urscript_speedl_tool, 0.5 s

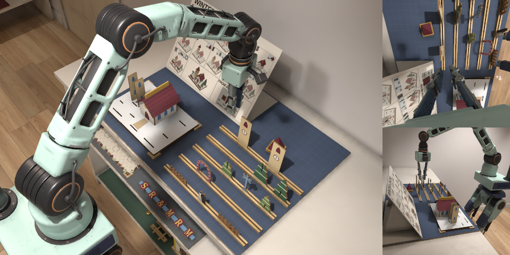R 132 907 843, -1 100 -1, -56 -1 -83, 22. Base. Camera 1914, 0 77 64, 100 0 0

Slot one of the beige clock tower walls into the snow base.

speedl(in_tool([0.084, -0.009, 0.029, -0.01, 0.00, 0.47]), a=5)
rq_move(214)
set_base([0.000, 0.000, 0.000])
